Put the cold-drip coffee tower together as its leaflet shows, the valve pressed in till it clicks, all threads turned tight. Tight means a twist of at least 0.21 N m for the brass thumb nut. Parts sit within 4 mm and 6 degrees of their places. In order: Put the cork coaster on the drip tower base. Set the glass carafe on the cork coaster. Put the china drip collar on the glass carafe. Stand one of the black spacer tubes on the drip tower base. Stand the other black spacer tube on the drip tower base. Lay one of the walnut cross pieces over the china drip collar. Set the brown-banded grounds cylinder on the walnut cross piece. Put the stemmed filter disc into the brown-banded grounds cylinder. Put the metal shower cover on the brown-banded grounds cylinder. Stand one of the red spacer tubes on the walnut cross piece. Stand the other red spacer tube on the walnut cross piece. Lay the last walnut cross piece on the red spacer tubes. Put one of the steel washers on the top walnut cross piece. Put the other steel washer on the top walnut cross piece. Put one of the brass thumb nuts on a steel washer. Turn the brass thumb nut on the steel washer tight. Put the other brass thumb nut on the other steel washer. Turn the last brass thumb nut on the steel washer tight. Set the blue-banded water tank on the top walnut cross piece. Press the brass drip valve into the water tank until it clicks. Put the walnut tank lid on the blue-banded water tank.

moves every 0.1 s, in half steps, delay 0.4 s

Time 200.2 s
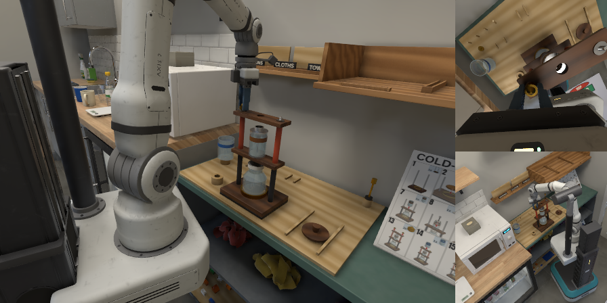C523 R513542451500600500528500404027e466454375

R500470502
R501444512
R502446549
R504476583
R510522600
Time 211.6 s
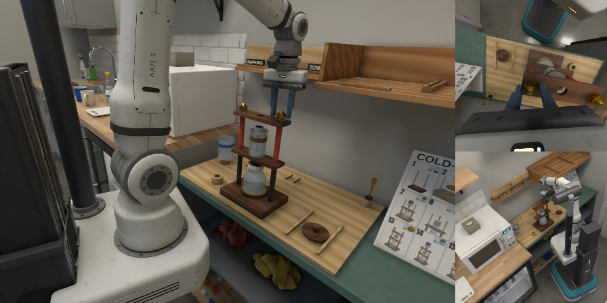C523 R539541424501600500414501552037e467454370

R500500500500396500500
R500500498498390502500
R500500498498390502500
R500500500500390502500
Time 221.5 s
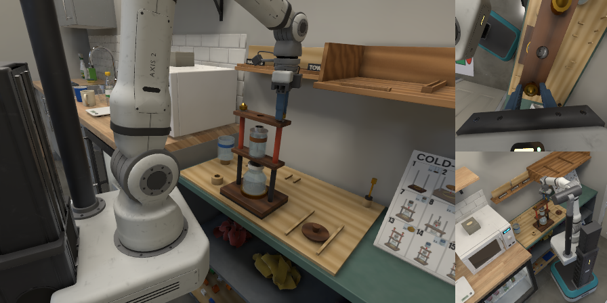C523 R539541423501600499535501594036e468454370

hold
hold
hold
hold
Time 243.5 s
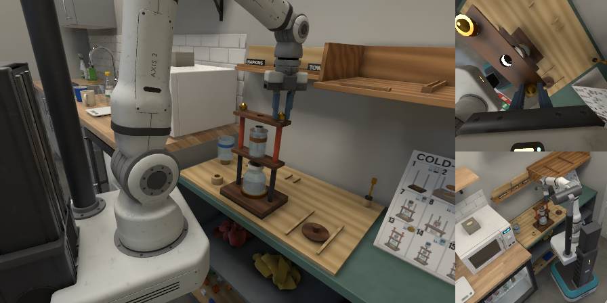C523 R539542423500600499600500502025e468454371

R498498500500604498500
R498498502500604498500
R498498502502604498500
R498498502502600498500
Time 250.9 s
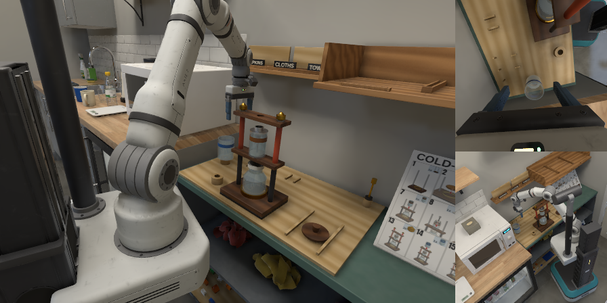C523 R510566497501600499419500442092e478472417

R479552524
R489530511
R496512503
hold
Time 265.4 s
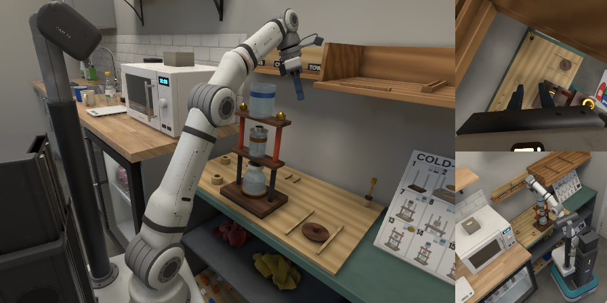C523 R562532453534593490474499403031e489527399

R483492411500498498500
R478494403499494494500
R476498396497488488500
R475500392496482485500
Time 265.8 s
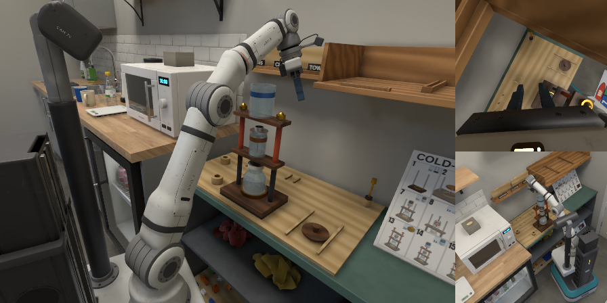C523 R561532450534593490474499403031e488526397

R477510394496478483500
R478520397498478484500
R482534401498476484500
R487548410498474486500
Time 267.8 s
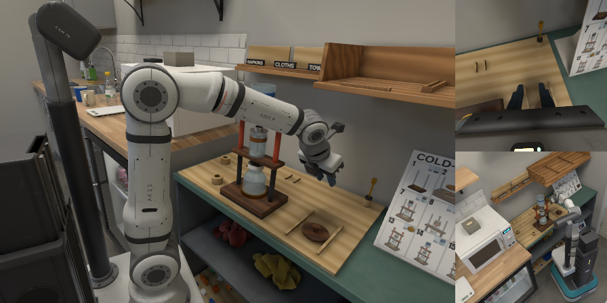C523 R581589412544583534561500420031e469515366

R600502536495480505500
R601488530496488502500
R596472522
R589466515
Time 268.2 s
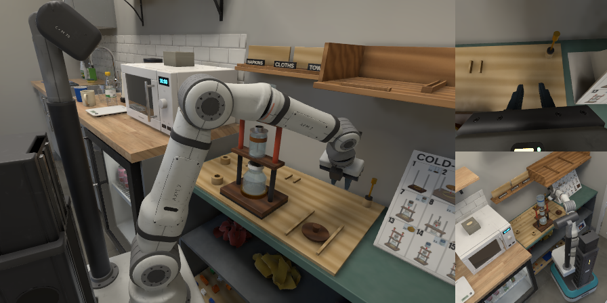C523 R599595421532587538576501435031e493521373

R574464507
R556470503
R532480500
hold
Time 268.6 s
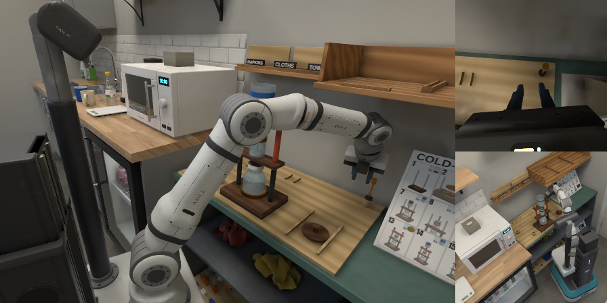C523 R616592426529588538580500440031e508529377

hold
hold
hold
hold
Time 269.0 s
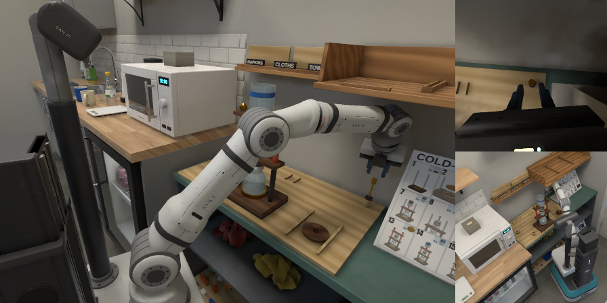C523 R626587427529588538580500439031e519537380

hold
R505518507
R512536514502500500500
R514544518
R512534516
R505516509
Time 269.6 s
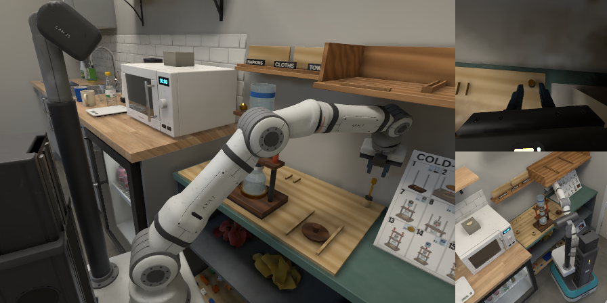C523 R626587427529588538579500439031e519537380

hold
hold
R500500500500500500469
hold
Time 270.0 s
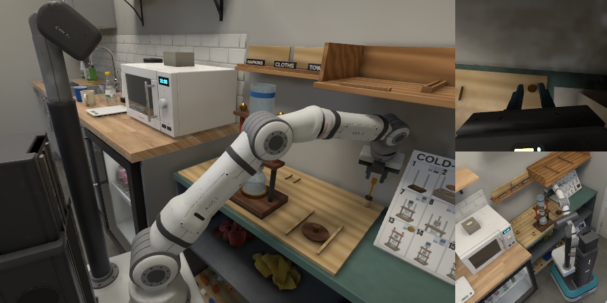C523 R628595430529587539580501439031e521540381

hold
hold
hold
hold
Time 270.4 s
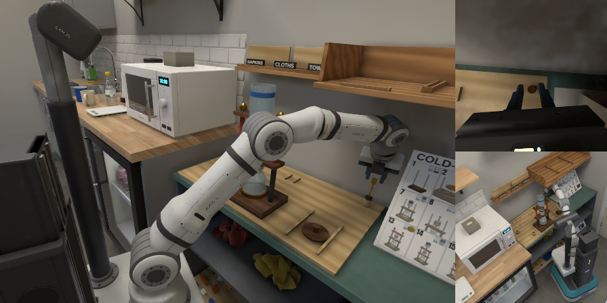C523 R628595430529587539580501439031e522540381

hold
hold
hold
hold
hold
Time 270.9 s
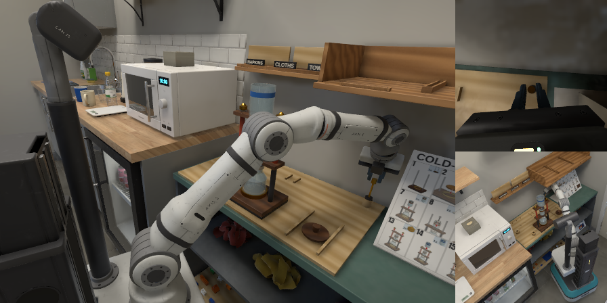C523 R629595430529587539580501439016e522540381

hold
R500478502
R500458504
R499448510507498495500
R496456516513494490500
R485472520522492485500
R472486517529496479500
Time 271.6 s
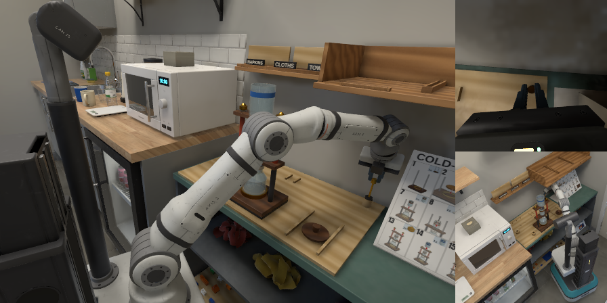C523 R629594430529587539579501439015e522540381

R447484504529506479500
R427472487524516481500
R412458475518524486500
R409454469513528490500
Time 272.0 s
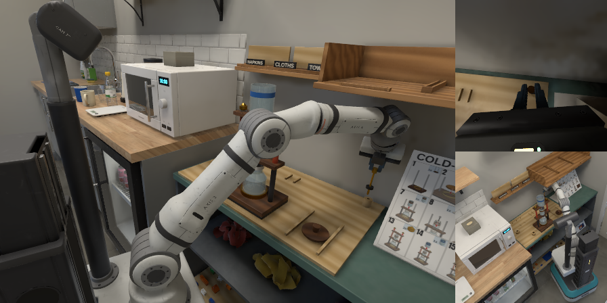C523 R627586434534580549582501442015e515534379

R409446467511528489500
R411440467512526487500
R415436468512524485500
R417432472512522485500
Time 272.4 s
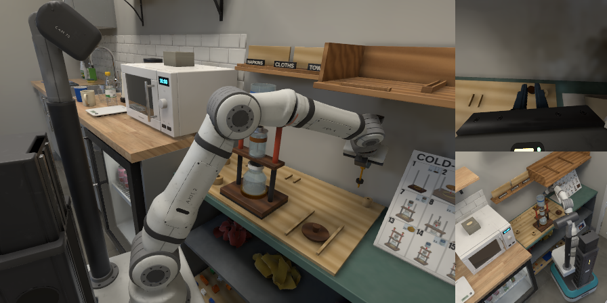C523 R615581432547568556576501435015e499524374

R418428476510518487500
R420424478505516493500
R420424480500512502500
R420424482495510509500
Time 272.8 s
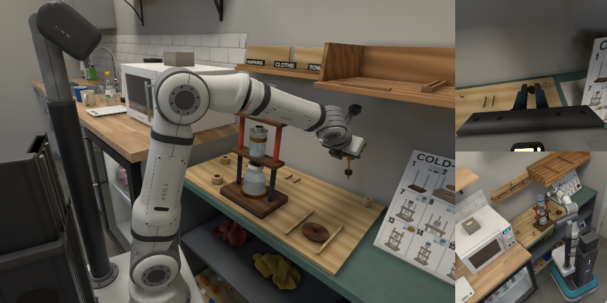C523 R597569425563558551562501422015e473515367

R422424482490510517500
R423422485487510523500
R427420489484508530500
R430416496482506532500
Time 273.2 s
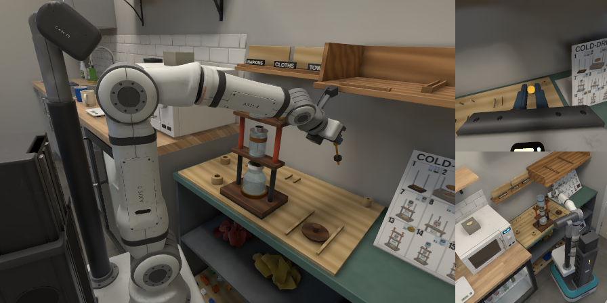C523 R581554420572552546553501415015e452514360

R435412504482502532500
R438408511484498530500
R447406518487492525500
R455402525492486517500
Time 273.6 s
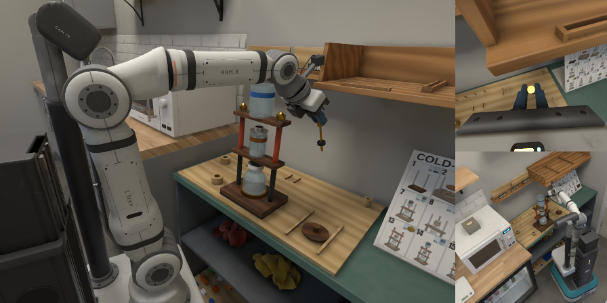C523 R564537416564568536547502412015e444515355

R460398531497480506500
R463396536502474498500
R462400544505470495500
R456410551505470495500
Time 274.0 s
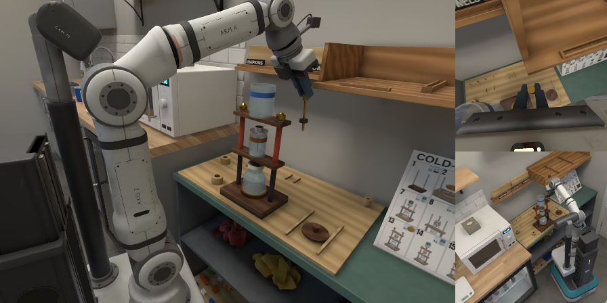C523 R553521418552580529548501412015e450514358

R440432561498472502500
R428456564491478511500
R432494558486486516500
R444528544486490514500
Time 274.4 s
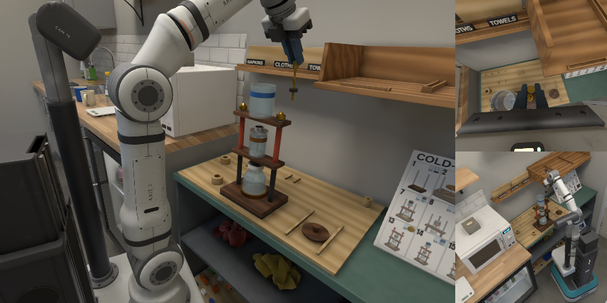C523 R544498426546581538563501422015e462514365

R465552522493494509500
R485566508
R498576500500500502500
R500580500
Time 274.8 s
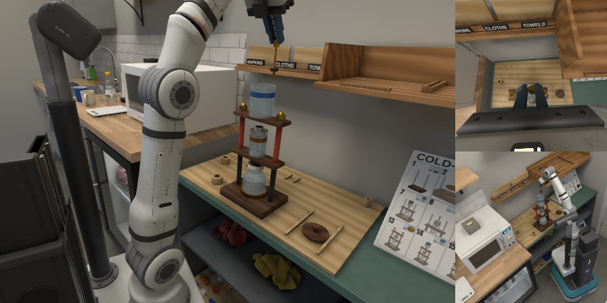C523 R532491436537585538571501430015e470515374

R500572500
R500556498
R500530500
hold
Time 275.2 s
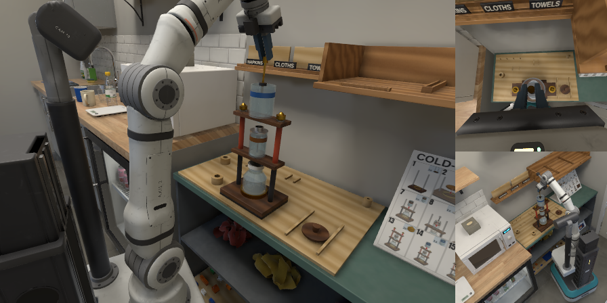C523 R527505439533587536573501432015e459514364

hold
hold
hold
hold
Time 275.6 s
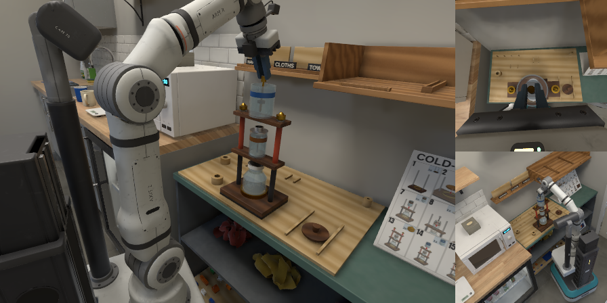C523 R527515438533587536573501432015e455514360

hold
R500502498
R500504496502500498500
R500506496504498497500
R500508498
R500512500
R500514500
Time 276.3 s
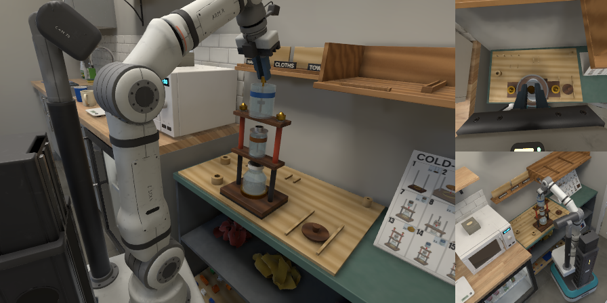C523 R527515438533587536573501432015e455514360

R498512498
R500510500
R500512500
R500512500
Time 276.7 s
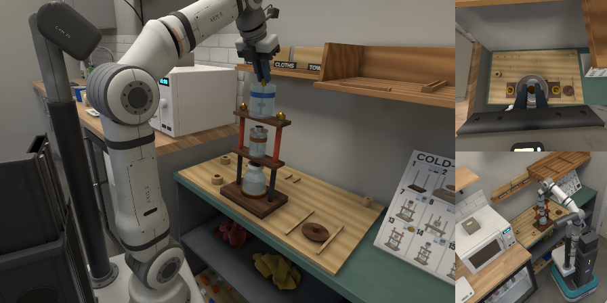C523 R527517438533586538574501432015e453514358

R500512500
R500510500
R500510500
R500512500
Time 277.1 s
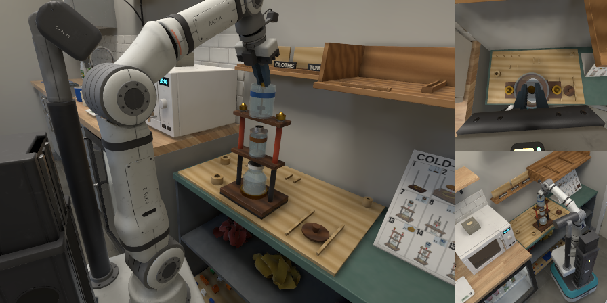C523 R527520438533586538574501432015e452514356

R500510500
hold
hold
hold
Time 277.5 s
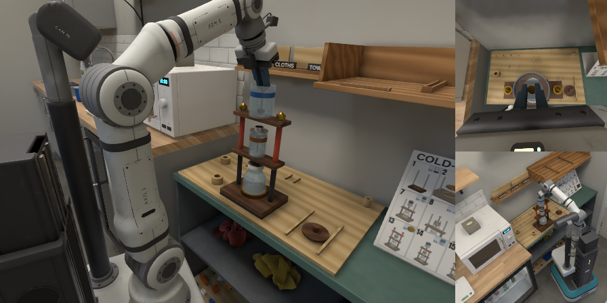C523 R527522438533586538574501432015e451514356

R500504500
R500510500498502502500
R500516500
R502522502496500503500
R502526502495500505500
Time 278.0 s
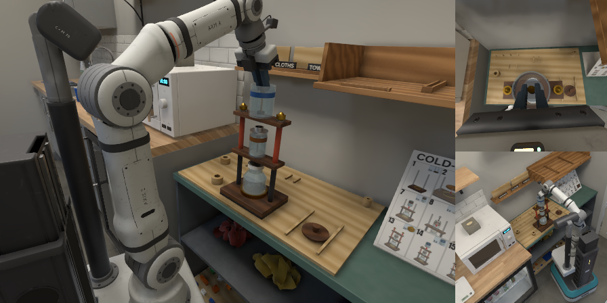C523 R527523438533586538574501432015e451514355

R503530504
R504526502495500505500
hold
hold
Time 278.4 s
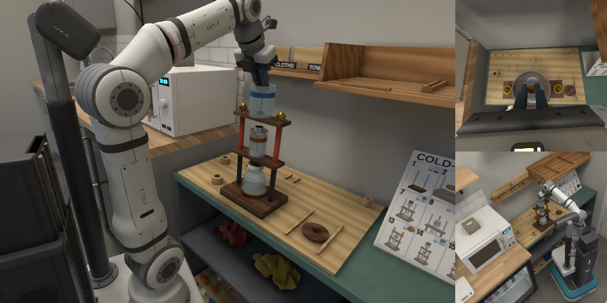C523 R527524438534586538573501432015e450514355

hold
R502510502498500502500
R500502502500500500510
R500502502500500500506
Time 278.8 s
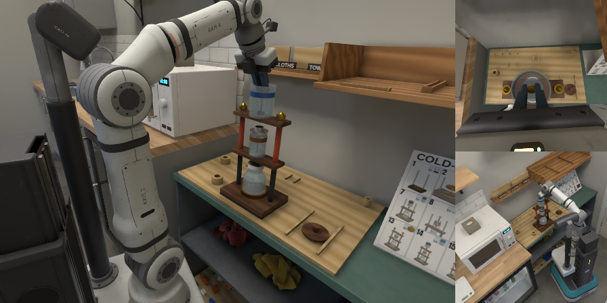C523 R527525438533587537573501432015e451514355

hold
hold
R500498500
hold
hold
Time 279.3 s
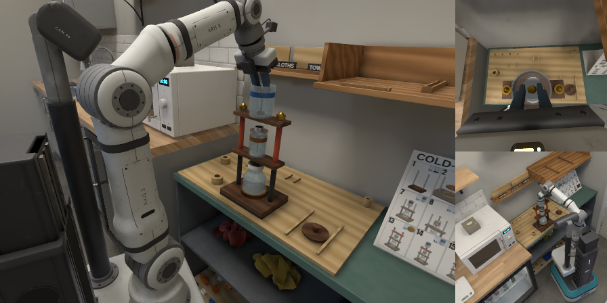C523 R527525438533587537573501432021e451515355

hold
R500474502
R502446498500500500503
R517434478
R532446452500500500504
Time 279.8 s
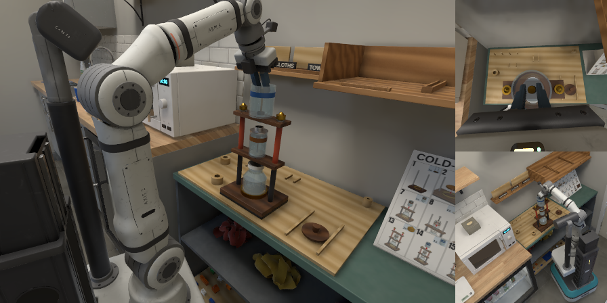C523 R527525438533587536573501432021e451514355

R545478429
R550516421498502500503
R548550423498504502500
R542572433496504503503
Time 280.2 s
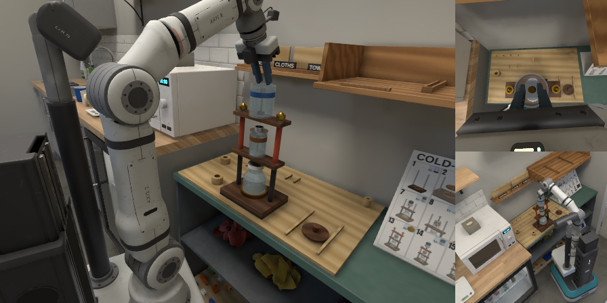C523 R528516437533587536573501432024e453514358

R537584440495504505500
R535592446493504505504
R530594451493506505500
R528594453493506505500
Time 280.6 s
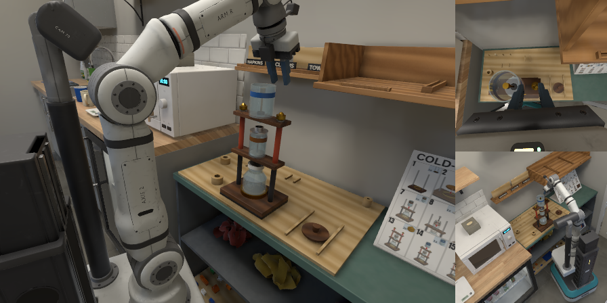C523 R538517422533587536572501431029e451514358

R528596453493506505500
R528596453493506505500
R528596455493506505500
R530594455493506507500
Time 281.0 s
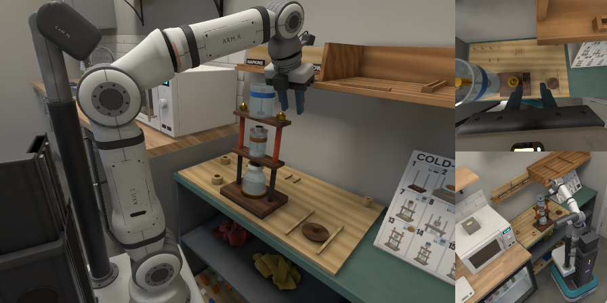C523 R545535411531590532570501429036e447515358

R532596455493506507500
R531596457493506507500
R531598461493506505500
R530598465493506505500
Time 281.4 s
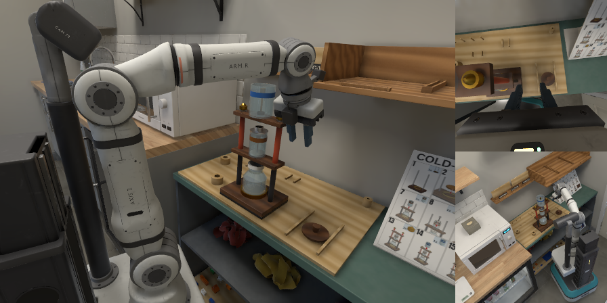C523 R552557401528592527567501426036e447514359

R529600473493506505500
R529600479493506505500
R527598489495504505500
R525592497496504503500
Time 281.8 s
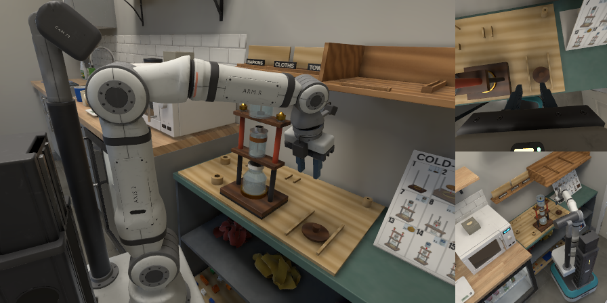C523 R557574394525594522565501424036e452514361

R520578502498504504500
R514560504
R508532503
R502512502
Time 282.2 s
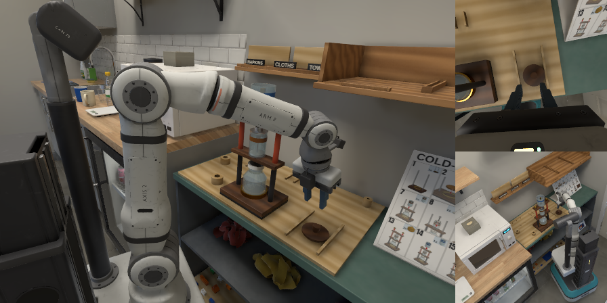C523 R563594389522596517562500421036e461514363

hold
hold
hold
hold
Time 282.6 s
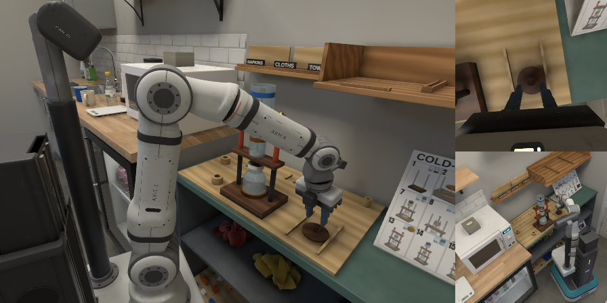C523 R566607390520597516560501420036e469515364

hold
R502514500
R506528501498500500500
R508540503
R507540505
R505534505
R505524505
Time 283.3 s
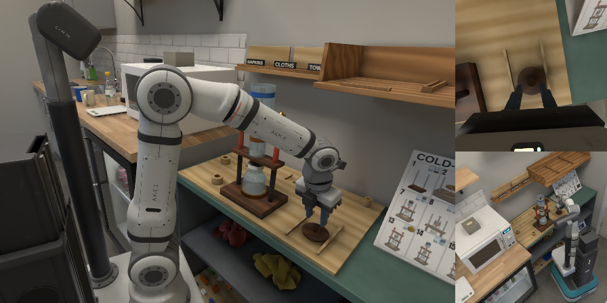C523 R566608390521597516560500420036e470515365

hold
hold
R500500500
R500500500500500500464
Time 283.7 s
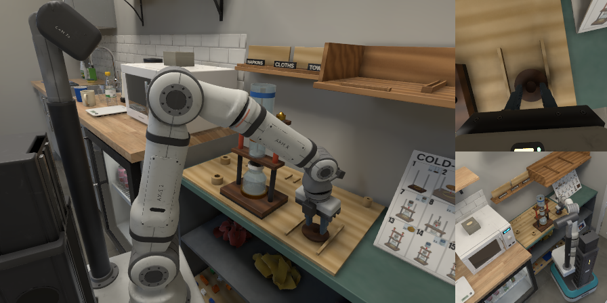C523 R568615391520597515560500420036e474516366

hold
hold
hold
hold
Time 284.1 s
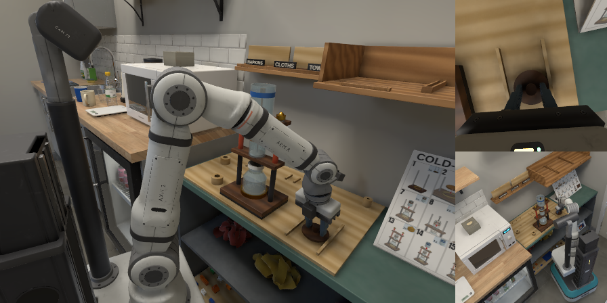C523 R568617391520597515560500420036e475516366

hold
hold
hold
R498480502
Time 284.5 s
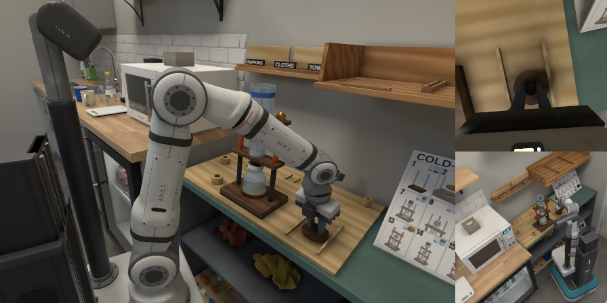C523 R568617391520597515560500420021e476516366

R494458503
R487430506
R481414508
R478398511
R476394511
R476394513
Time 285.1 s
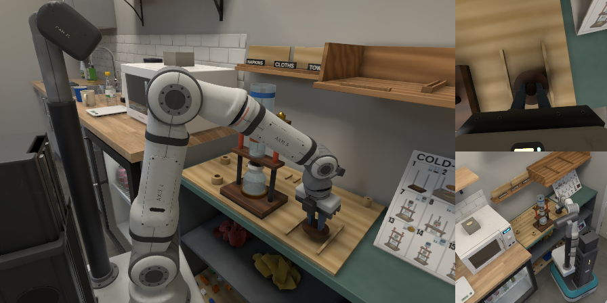C523 R567610392521597515560500420021e471515365

R474394513
R474392515502498496500
R476392515505496495500
R476394517505496495500
